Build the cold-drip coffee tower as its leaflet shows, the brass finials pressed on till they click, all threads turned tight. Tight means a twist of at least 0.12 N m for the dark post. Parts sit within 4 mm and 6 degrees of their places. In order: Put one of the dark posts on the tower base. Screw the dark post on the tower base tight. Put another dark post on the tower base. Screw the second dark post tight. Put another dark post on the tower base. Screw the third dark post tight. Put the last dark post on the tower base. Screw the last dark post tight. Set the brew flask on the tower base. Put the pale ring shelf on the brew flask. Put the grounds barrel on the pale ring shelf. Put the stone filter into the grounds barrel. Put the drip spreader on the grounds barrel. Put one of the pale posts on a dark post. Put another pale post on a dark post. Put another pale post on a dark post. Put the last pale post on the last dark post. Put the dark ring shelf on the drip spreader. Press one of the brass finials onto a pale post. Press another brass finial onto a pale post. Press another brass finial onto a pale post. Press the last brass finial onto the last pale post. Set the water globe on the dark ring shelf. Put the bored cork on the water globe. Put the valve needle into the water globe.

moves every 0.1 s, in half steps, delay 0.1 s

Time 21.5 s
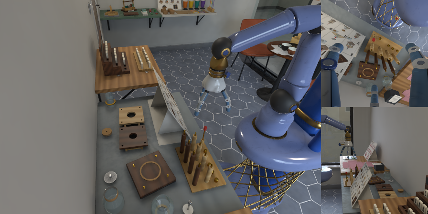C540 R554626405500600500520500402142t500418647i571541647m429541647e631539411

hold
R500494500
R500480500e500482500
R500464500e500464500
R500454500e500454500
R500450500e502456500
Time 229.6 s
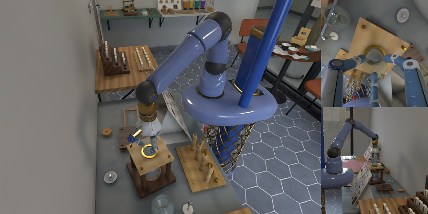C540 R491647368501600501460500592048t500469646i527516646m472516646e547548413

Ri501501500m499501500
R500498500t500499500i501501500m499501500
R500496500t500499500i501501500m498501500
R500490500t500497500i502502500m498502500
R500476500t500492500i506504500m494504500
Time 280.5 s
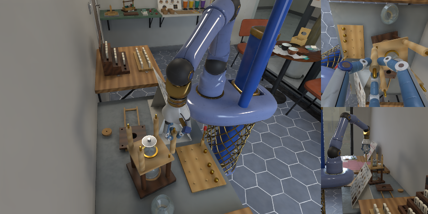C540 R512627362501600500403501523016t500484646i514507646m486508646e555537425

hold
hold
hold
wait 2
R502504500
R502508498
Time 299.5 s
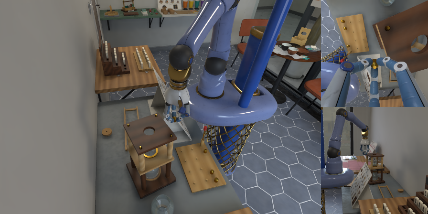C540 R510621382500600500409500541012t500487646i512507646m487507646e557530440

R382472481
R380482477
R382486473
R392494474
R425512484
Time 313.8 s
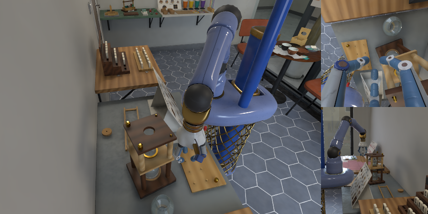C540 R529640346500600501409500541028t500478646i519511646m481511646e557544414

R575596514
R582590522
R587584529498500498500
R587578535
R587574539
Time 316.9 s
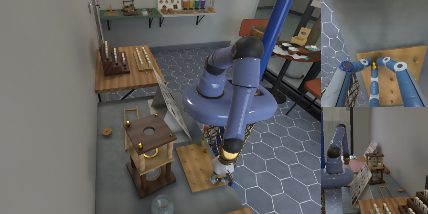C540 R567694359500600500408500540013t500486646i512507646m487508646e571560398

R473412512
R451402520t500507497i490494495
R434402527t500508497i489493494m510494495
R424402532502502500500t500509496i488493493m512493494
R420404534t500510495i487492492m512493493
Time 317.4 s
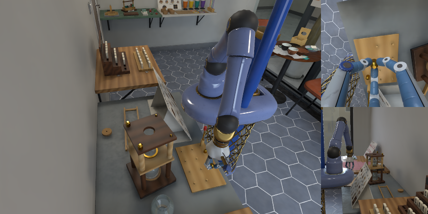C540 R554670365500600499409500540013t500486646i512507646m487507646e565543414

R420404534
R422404534
R425402538
R427402542
R425404542
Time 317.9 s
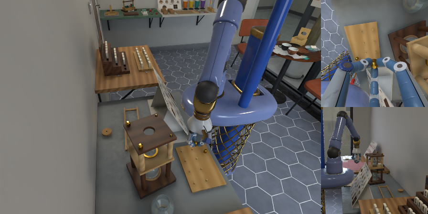C540 R534644375500600499409500541012t500486646i511507646m487507646e561531434

R423406542
R417412541
R407420537
R398430534
R396438530
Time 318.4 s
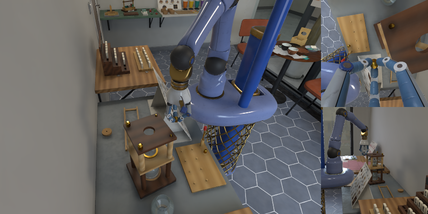C540 R512622385500600499409501541012t500486646i511507646m487507646e558528444

R411462523
R439496515
R467514509
R486510503t500507497i492494495m508496496
hold
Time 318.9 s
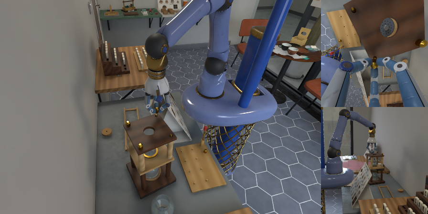C540 R498619389500600500409501541013t500486646i512507646m487507646e553530442

hold
hold
R500502500
R500506500
R500510498
R500510498
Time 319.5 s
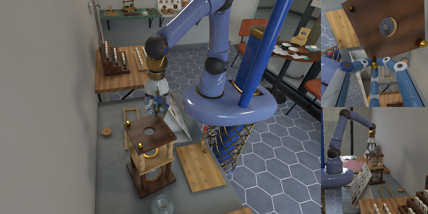C540 R497620389500600500409500541013t500486646i512507646m487507646e553530441

R498510500
R498510500
R500512500
R502512500
R500512502
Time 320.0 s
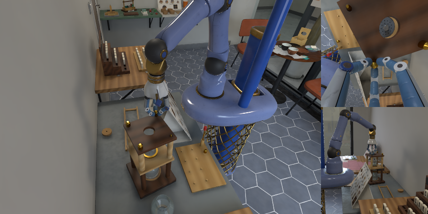C540 R497623388500600500409500541013t500486646i512507646m487507646e552531440

R500510500
R500510500
R500514500t500508496i491493495m509494495
R500518500t500509495i489493494m510494494
R500518500t500510495i488492493m511493494
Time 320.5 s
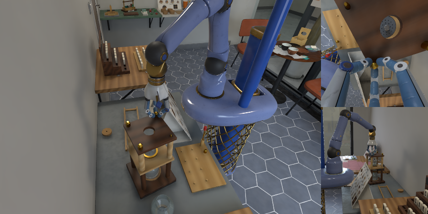C540 R497625389500600499409500541013t500486646i512506646m487507645e552531440

R498500498500500500500t500509496i487493493m512493494
hold
R500502500
hold
hold
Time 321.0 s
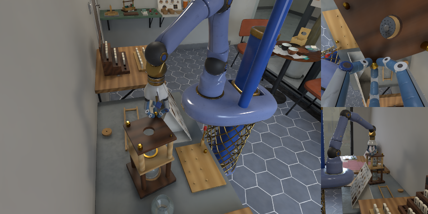C540 R497625389500600499409500541013t500486646i512507646m487507645e552531440

hold
hold
R500502500502498500500t500504498i494496497m506497497
R498500500t500499500i500500501m500500501
R500498498i501501500m499501500
R500496500t500498500i501501500m499501500
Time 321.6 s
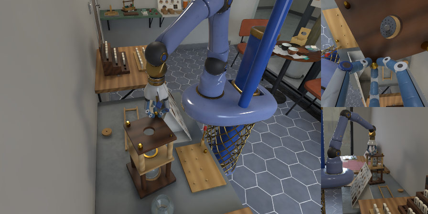C540 R497624388500600500408500540015t500484646i513507647m486508646e552531440

R500480500t500498500i502501499m498501499
R502462500500502500500t500497500i503501500m497501500
R522460502500504500500t500497500i504502500m497502500
R544474505502506500500t500497500i504502500
R571508509504508500500t500497500i503502500
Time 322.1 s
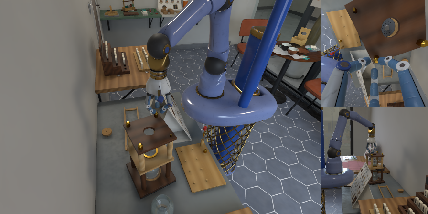C540 R502617389500600501409499542023t500481646i516509646m483510646e556529444

R589542511504510498500m499501501
R599556512502510498500i502501501
R599558514504510500500t500499501
R599560512504510500500
R597564507504512498500
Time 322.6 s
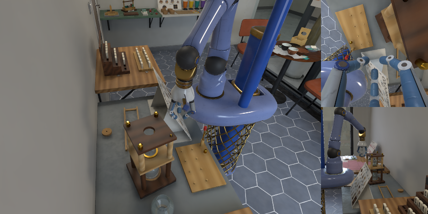C540 R527631392500600504414498550028t500478647i519511647m481511647e563526449

R594568499506516500500
R590570493506518500500
R586578497506520500500
R581582506506522500500
R570586521506522500500
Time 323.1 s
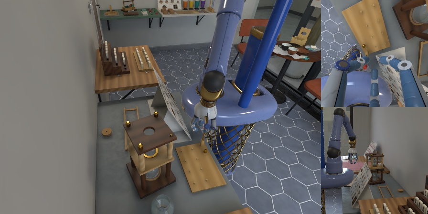C540 R551651392500599510424494564028t500478647i519511647m481511647e565529439

R561590531506520500500
R547596534506516500500
R534602527504512502500
R519606517
R509600507
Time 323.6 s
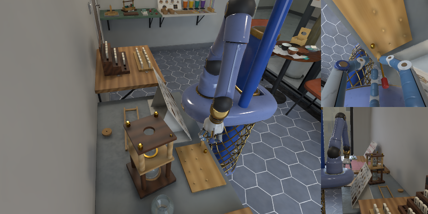C540 R562678399501599516433489573028t500478647i519511647m481511647e567540418

R502580502
R500556500
R498528502
R498508500
R500500500
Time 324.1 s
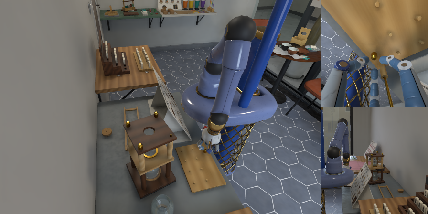C540 R562691400501599515433490573028t500478647i519511647m481511647e565549407

hold
R500502500
R500514500498500500500
R500528500
R500532500498502500500
R500528500t500504500i497498500m503498500
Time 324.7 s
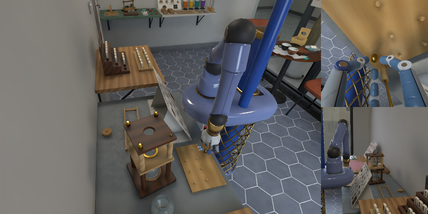C540 R562695400501599514433490574028t500478647i519511647m481511647e565553403

R500516500t500506500i495497500m504497500
Rm505497500
Rt500506500i495497500m505497500
Rt500506500i495497500m505497500
Rt500506500i495497500m505497500
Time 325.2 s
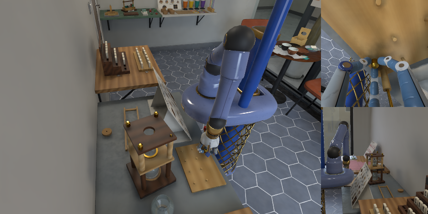C540 R562698399501599514433491574016t500485647i514508647m486508647e564555402

Rt500504498i494497497m505497497
Rt500507495i489494493m511494493
R500498502t500511493i485491490m515491490
R500478500i486492491m514492491
R498454498
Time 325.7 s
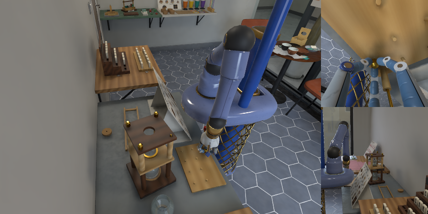C540 R562697400501599514433491574013t500486646i513507647m488507646e565554403

R492426495m513493493
R483408487
R470400476502498500500
R457400465
R449400460502498500500
